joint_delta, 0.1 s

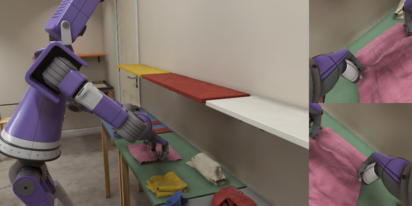R joints 66 15 -86 86 14 -69 79, 478 41 15, -1 1 -100, 100 7 -1, 0, tips 16 41 123, 21 56 125, 4 56 124, -13 51 122. L joints 32 44 -35 97 24 -52 34, 483 251 15, 0 0 -100, -100 6 0, 1, tips 16 -42 122, 21 -58 125, 4 -58 124, -13 -55 122. Torso joints 491. Base. Camera 17 -1287 605, 31 93 -22, 95 -32 -2

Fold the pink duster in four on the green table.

R502502502509502493499500t500506498i500494498m500499499r500500500 L500505502507504494500499t500497499i500504499m500500500r500500500 B500500500
